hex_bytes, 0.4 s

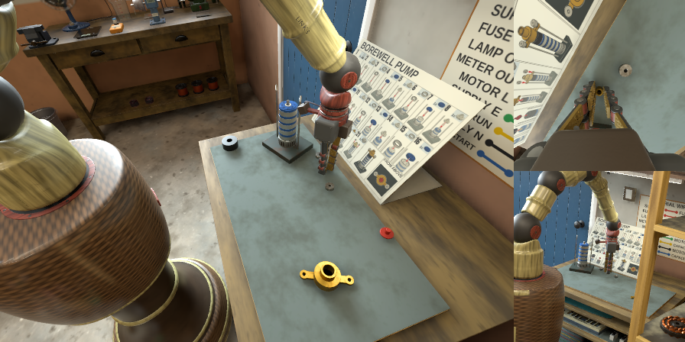R 158 519 507, 1 100 0, -60 0 -80, 16. Base. Camera 555, -5 72 69, 100 8 0

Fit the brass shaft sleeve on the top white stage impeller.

805807598800800800EAC800800800
